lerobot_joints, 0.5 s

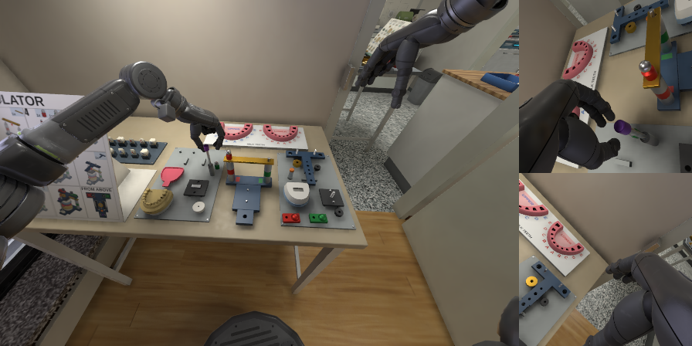R joints 136 64 -86 95 -90 92 -149, 507 -358 1107, 0 0 -100, 100 0 0, 96, tips 15 -12 123, 21 106 124, 4 106 125, -13 107 122, -28 104 102. L joints 99 22 -72 69 98 -72 -27, 617 33 916, 1 1 -100, -32 95 0, 23, tips 15 -28 124, 24 -66 125, 7 -66 125, -10 -40 66, -21 -39 60. Torso joints 169. Base. Camera 172 -19 1249, 67 -16 -72, -20 -98 4
{"right_j1.pos": 136.0, "right_j2.pos": 64.3, "right_j3.pos": -86.3, "right_j4.pos": 95.3, "right_j5.pos": -90.4, "right_j6.pos": 92.4, "right_j7.pos": -149.0, "right_grip.pos": 100, "right_thumb_x.pos": 14.9, "right_thumb_y.pos": -12.0, "right_thumb_z.pos": 123.1, "right_index_x.pos": 21.1, "right_index_y.pos": 105.6, "right_index_z.pos": 124.2, "right_middle_x.pos": 3.9, "right_middle_y.pos": 106.3, "right_middle_z.pos": 125.3, "right_ring_x.pos": -12.6, "right_ring_y.pos": 106.7, "right_ring_z.pos": 121.6, "right_little_x.pos": -28.2, "right_little_y.pos": 104.3, "right_little_z.pos": 102.2, "left_j1.pos": 98.9, "left_j2.pos": 22.4, "left_j3.pos": -72.3, "left_j4.pos": 68.7, "left_j5.pos": 98.0, "left_j6.pos": -71.7, "left_j7.pos": -27.1, "left_grip.pos": 23, "left_thumb_x.pos": 15.3, "left_thumb_y.pos": -28.3, "left_thumb_z.pos": 124.0, "left_index_x.pos": 24.0, "left_index_y.pos": -66.1, "left_index_z.pos": 125.1, "left_middle_x.pos": 6.6, "left_middle_y.pos": -65.6, "left_middle_z.pos": 125.2, "left_ring_x.pos": -9.8, "left_ring_y.pos": -39.8, "left_ring_z.pos": 65.9, "left_little_x.pos": -21.1, "left_little_y.pos": -38.8, "left_little_z.pos": 59.8, "t1.pos": 169.2, "forward.pos": 0.0, "left.pos": 0.0, "turn_left.pos": 0.0}

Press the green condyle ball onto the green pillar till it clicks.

{"right_j1.pos": 136.1, "right_j2.pos": 64.3, "right_j3.pos": -86.3, "right_j4.pos": 95.3, "right_j5.pos": -90.4, "right_j6.pos": 92.4, "right_j7.pos": -149.0, "right_grip.pos": 100, "right_thumb_x.pos": 14.9, "right_thumb_y.pos": -12.0, "right_thumb_z.pos": 123.1, "right_index_x.pos": 21.1, "right_index_y.pos": 105.6, "right_index_z.pos": 124.3, "right_middle_x.pos": 3.9, "right_middle_y.pos": 106.3, "right_middle_z.pos": 125.3, "right_ring_x.pos": -12.6, "right_ring_y.pos": 106.7, "right_ring_z.pos": 121.6, "right_little_x.pos": -28.2, "right_little_y.pos": 104.3, "right_little_z.pos": 102.2, "left_j1.pos": 97.7, "left_j2.pos": 15.4, "left_j3.pos": -69.1, "left_j4.pos": 54.4, "left_j5.pos": 105.7, "left_j6.pos": -82.2, "left_j7.pos": -53.2, "left_grip.pos": 23, "left_thumb_x.pos": 15.5, "left_thumb_y.pos": -28.3, "left_thumb_z.pos": 124.0, "left_index_x.pos": 23.9, "left_index_y.pos": -66.1, "left_index_z.pos": 125.0, "left_middle_x.pos": 6.6, "left_middle_y.pos": -65.4, "left_middle_z.pos": 125.2, "left_ring_x.pos": -9.9, "left_ring_y.pos": -39.8, "left_ring_z.pos": 65.8, "left_little_x.pos": -20.8, "left_little_y.pos": -38.7, "left_little_z.pos": 59.8, "t1.pos": 168.9, "forward.pos": 0.0, "left.pos": 0.0, "turn_left.pos": 0.0}
